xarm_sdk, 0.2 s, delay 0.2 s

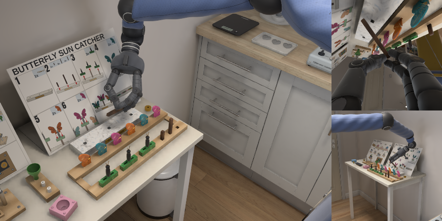R 823 119 142, -60 48 -64, -63 -77 2, 0, tips 0 -11 176, 15 12 178, -15 3 175. Base. Camera 10 489 844, 65 -43 -63, -52 -85 6
arm.set_servo_cartesian([822.9, 119.0, 142.4, 178.4, 50.3, -40.6])
arm.set_gripper_position(0)
arm.move_thumb(0.0, -11.1, 175.7)
arm.move_index(15.2, 11.8, 178.0)
arm.move_middle(-15.2, 2.6, 175.1)
base.move(0.0, 0.0, 0.0)

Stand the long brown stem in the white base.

arm.set_servo_cartesian([847.0, 135.4, 149.1, 157.4, 59.9, -72.7])
arm.move_thumb(0.0, -2.6, 172.1)
arm.move_index(15.2, 1.0, 173.3)
arm.move_middle(-15.2, -0.1, 174.3)
base.move(-0.2, 0.2, 0.0)
